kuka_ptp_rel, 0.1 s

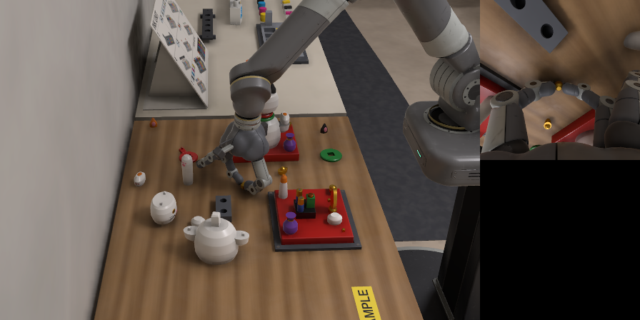R joints -12 30 0 106 -18 48 52, 590 99 11, 5 -5 -100, 67 -74 7, 11, tips 0 -20 158, 30 122 160, 0 14 160, -30 119 162. Torso joints 644. Base. Camera 647 1365 904, -3 -84 -54, -100 4 0

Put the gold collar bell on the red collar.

PTP_REL {A1 0.03, A2 -0.68, A3 -0.01, A4 -0.33, A5 -0.22, A6 1.17, A7 -0.53}
GRIP(0.0)
SET_index({index_x 0.0, index_y -2.1, index_z 2.0})
SET_ring({ring_x 0.0, ring_y -2.2, ring_z 2.2})
